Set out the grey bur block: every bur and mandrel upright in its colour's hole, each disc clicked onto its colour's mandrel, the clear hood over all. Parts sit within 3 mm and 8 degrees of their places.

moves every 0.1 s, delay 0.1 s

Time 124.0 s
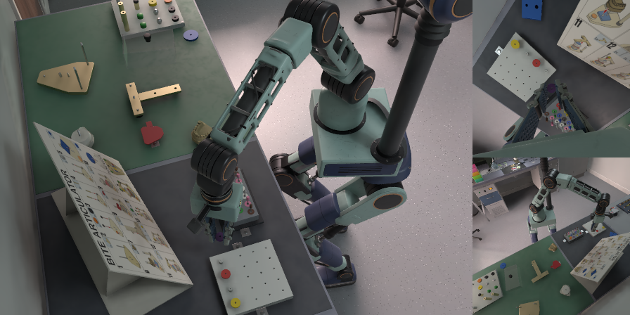C554 R490758395499600499403500523020e539665465

R501499556501501499500
R501500554
R500501553
R500505545
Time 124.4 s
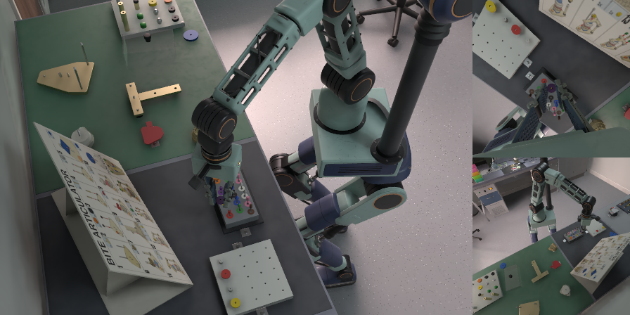C554 R489758419500600499403500524020e547658479

R501511534
R500514519
R500513506
R500508500
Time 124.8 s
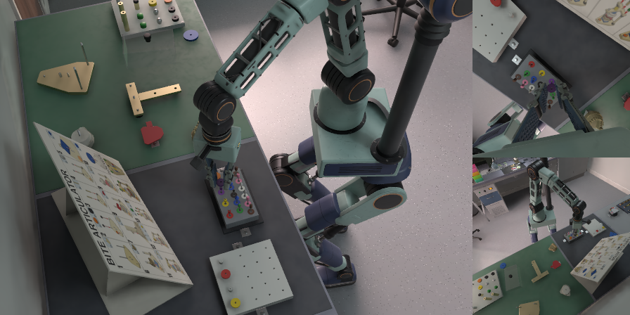C554 R489763428500600500403500524020e549657482

R500503499
hold
hold
R500501500
R500502500499500500500
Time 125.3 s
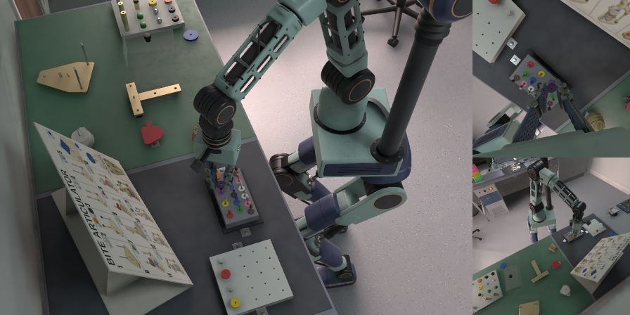C554 R489764428500600500403500524020e548657481

R500504500
R500503500
R500502500
hold
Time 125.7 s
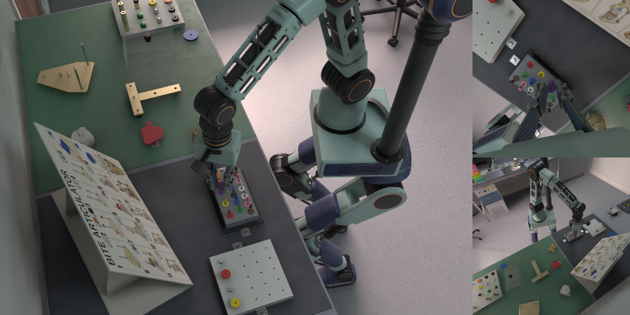C554 R489765428500600499403501524020e548657481

hold
hold
R499503499
R499506499
R500506499
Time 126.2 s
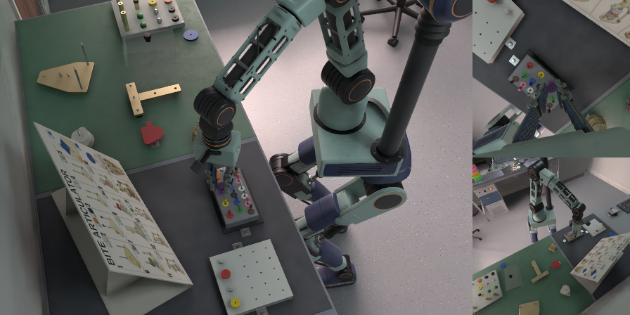C554 R489766428500600499403500524020e548657481

R501507500
hold
hold
R500504500
R500502500
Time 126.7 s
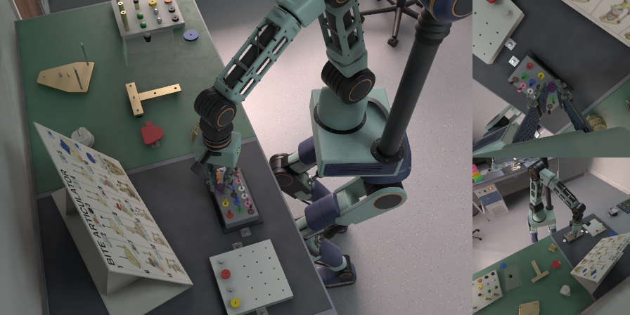C554 R489766428500600499403500524020e547658481

R501501501
hold
R500501500
R500501500
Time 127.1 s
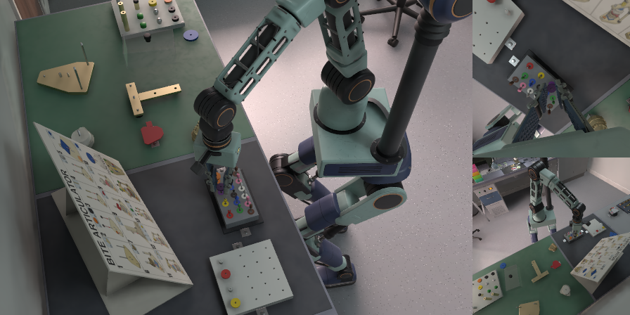C554 R489766428500600499403500524020e548657481

hold
R500501500500500500510
R500501500500500500505
hold
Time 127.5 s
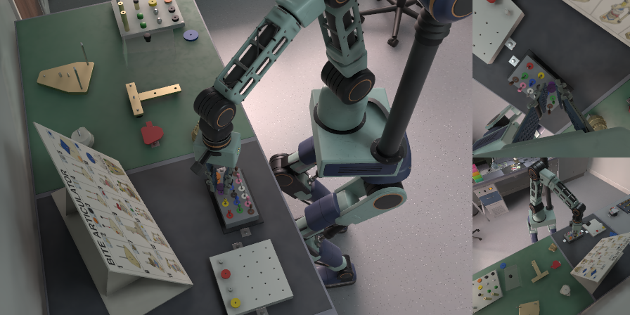C554 R489767428500600499403500524025e547658481

hold
R500496500
R500486500
R500478495
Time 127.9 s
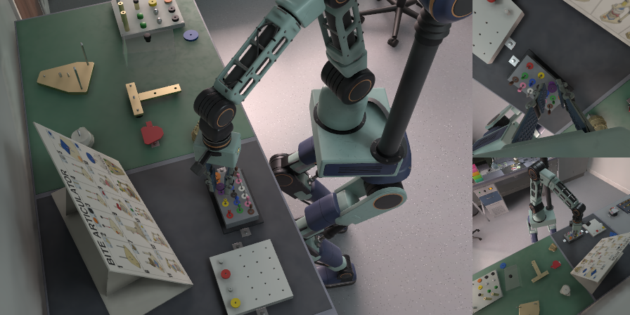C554 R489765428500600499403500524025e548657482

R502479481
R504485465501500500504
R505494453
R505500447
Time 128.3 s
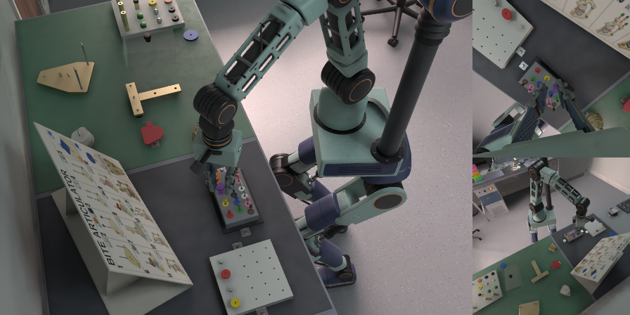C554 R490757417500600500403500524030e546659477

R505502447
R506502445
R506502446
R505502447e490520466
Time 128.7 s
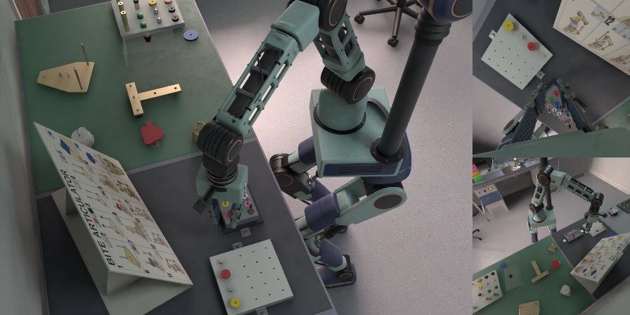C554 R494758394500600500403500524029e539666463

R505502446
R506502447
R506502446499499501500
R505505450
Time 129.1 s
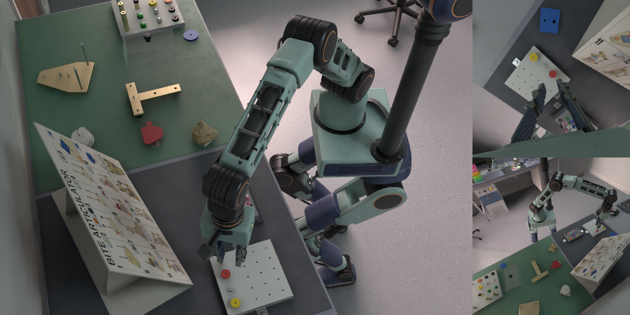C554 R497758370501600500403500524029e535678446

R504514461
R502521475
R501521489
R499514497
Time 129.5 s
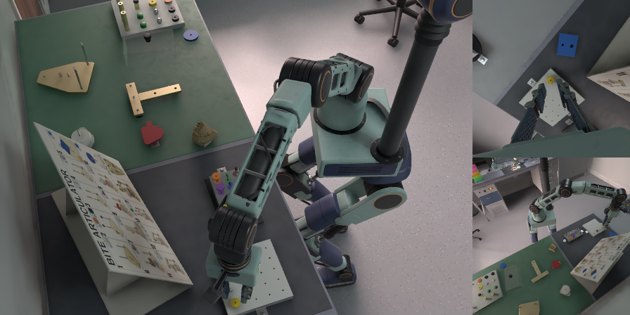C554 R499765356500600500403500523029e534688436

R499507500
hold
R500500500
hold
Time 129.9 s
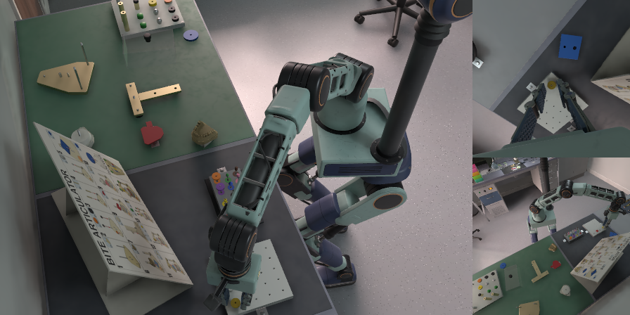C554 R499768356500600500403500523029e534688436

R500501500
R500505500
R500508501500501499500
R500510501
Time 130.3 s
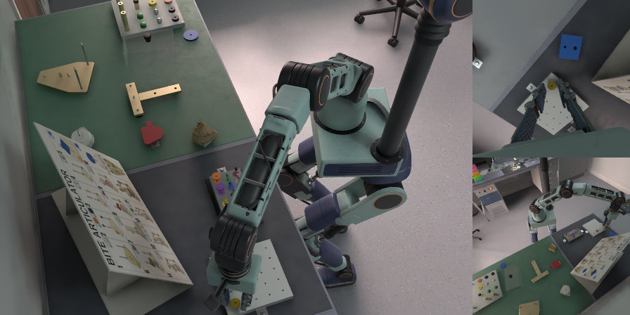C554 R499770356500600500403500524029e533689436

R500508500
R500505499
R500502500
hold
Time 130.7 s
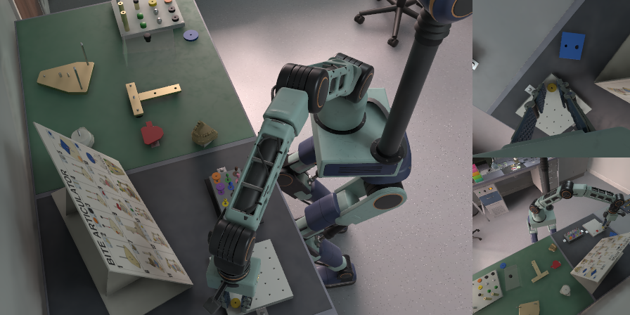C554 R499772356501600500403501524029e533689436

hold
R500500500500500500483
hold
hold
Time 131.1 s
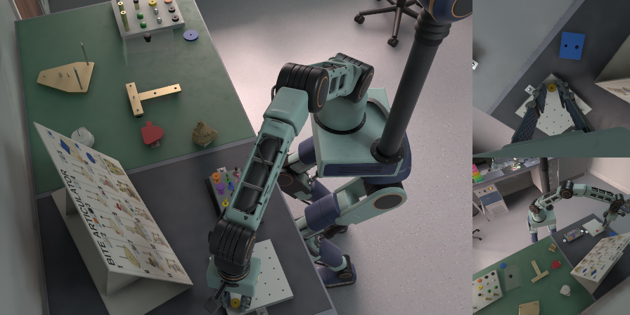C554 R499772356501600500403501524021e533689436

hold
hold
R500494500
R500486500
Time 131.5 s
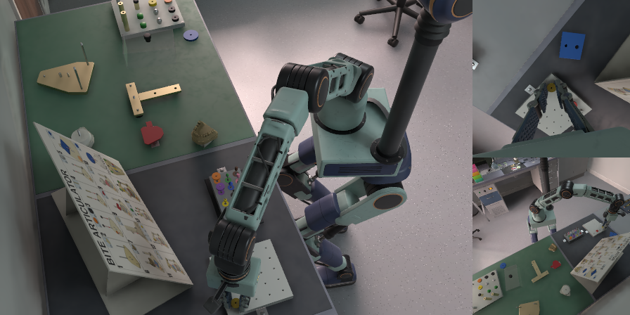C554 R499772356501600500403501524020e533689436

R499476504
R499469509
R498472523500502500500
R497482539500504500500
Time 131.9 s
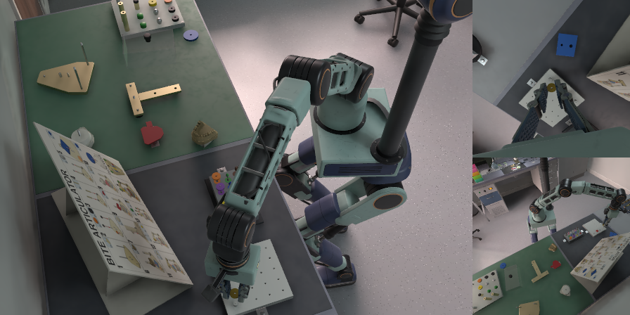C554 R498760361500600499403500525020e534683441

R496492548500507500500
R496497551500510500500
R496499552501512499500
R496499551501512499500
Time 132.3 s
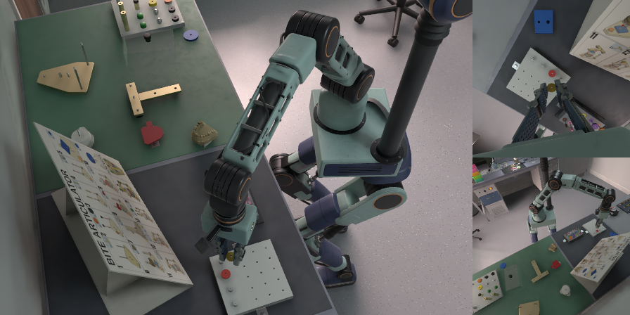C554 R496758383500600498408501538020e539669458

R496500550501511500500
R496500551501510500500
R496500552501507500500
R496500550
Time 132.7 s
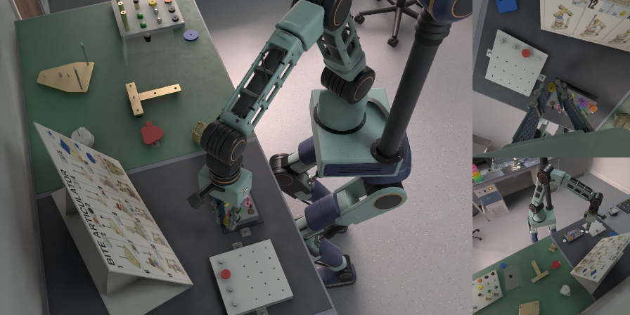C554 R493758405500600499414500551020e545661471

R497504542
R498510531501500499500
R498514518
R499513506
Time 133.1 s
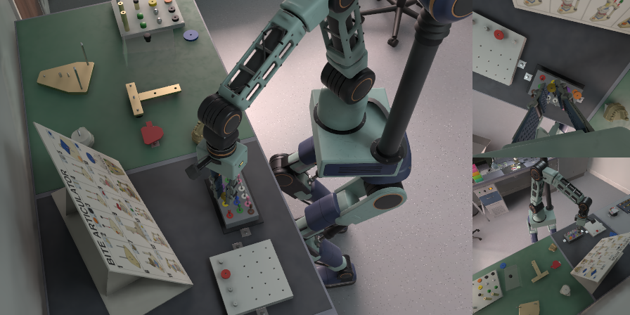C554 R492762419500600499414501552020e548658478

R500509501
R500504500
hold
hold
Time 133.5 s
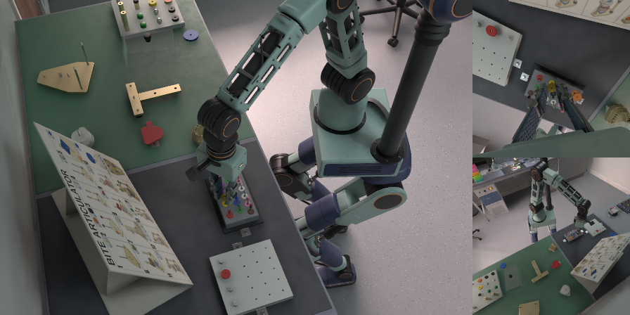C554 R492764419500600499414501552020e547658477

R500501500
R500502500
R500504500500501501500
R500504500
hold
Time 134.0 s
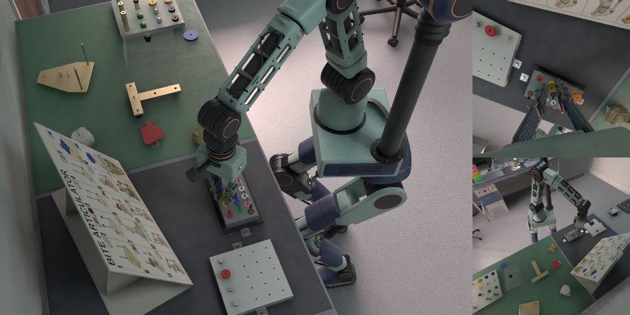C554 R492765419500600499415500552020e547659477

hold
hold
R500503500
R500506500
R500506500
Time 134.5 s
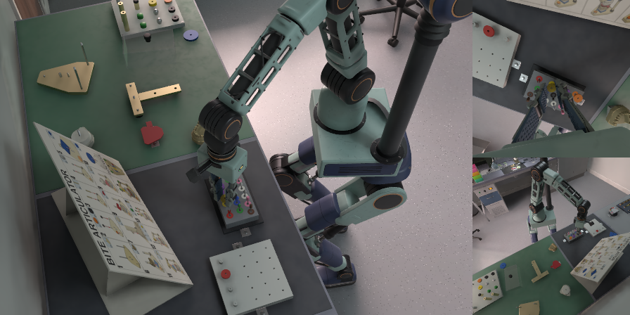C554 R492766419499600499415500552020e547659477

R500507500
R500507500
hold
R500505500
R500502500
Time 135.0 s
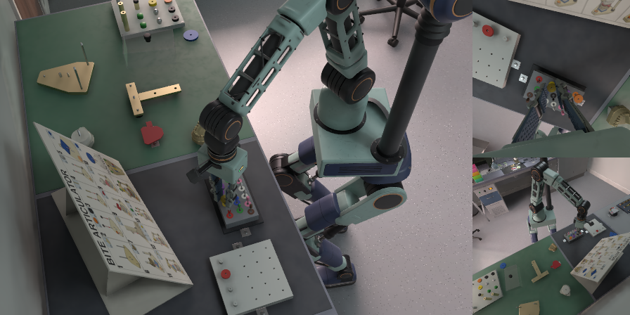C554 R492766419499600499415500552020e547659477

hold
hold
R500500500
hold
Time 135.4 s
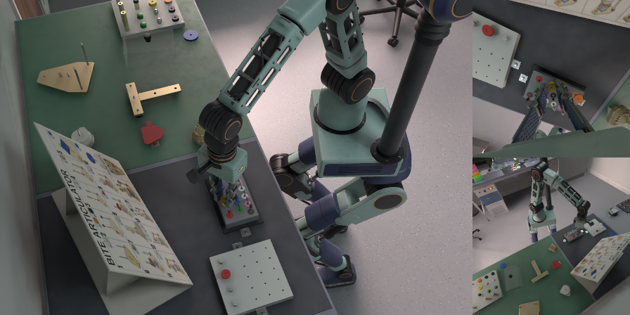C554 R492766419499600500415500552020e547659477

hold
hold
R500500500500500500510
R500500500500500500505
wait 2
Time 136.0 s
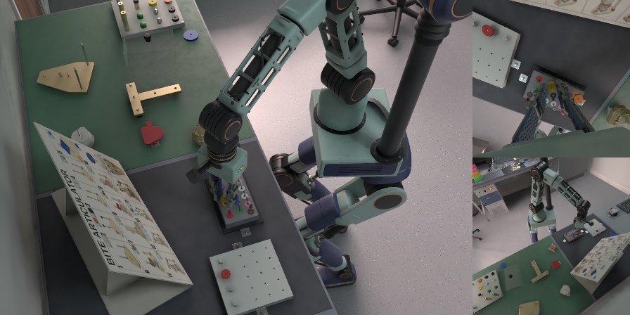C554 R492766419499600499415500552026e547659477

hold
R500492500
R500482499
R500478488
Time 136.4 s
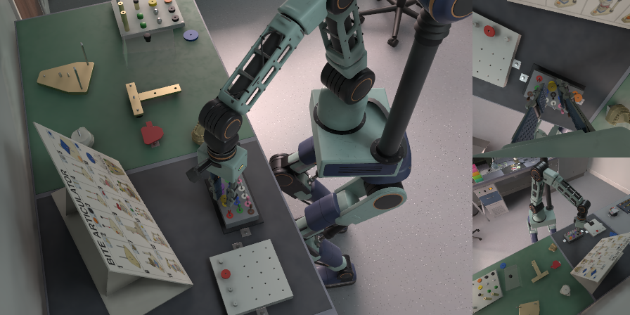C554 R492762419499600499415500552026e548658478

R500482473500500500504
R499491459
R499499452
R500503448500499499500
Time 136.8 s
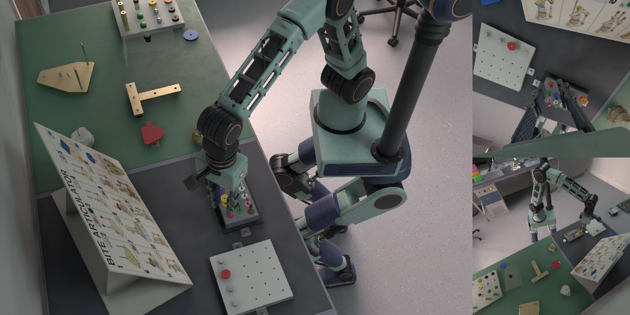C554 R492758403500600500415500552030e543662470

R500503448
R500503448
R500503449
R500511459
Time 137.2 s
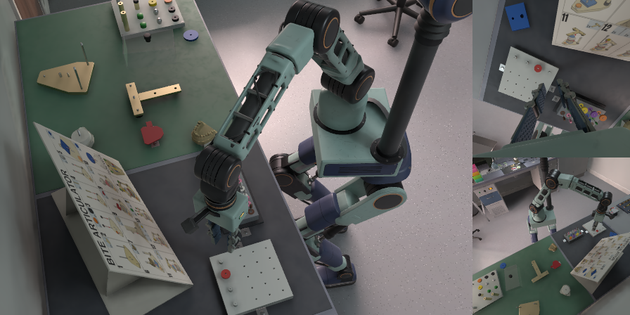C554 R493759380501600500414500552030e536672455

R499521472
R499522486
R500517496
R500509501
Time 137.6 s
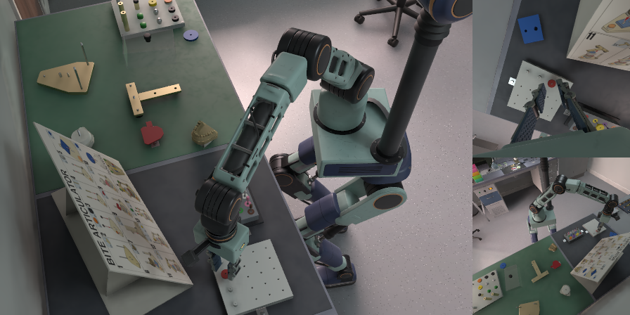C554 R493767372501600500414500552030e533678448

R500504501
hold
hold
R500504500
R500508500
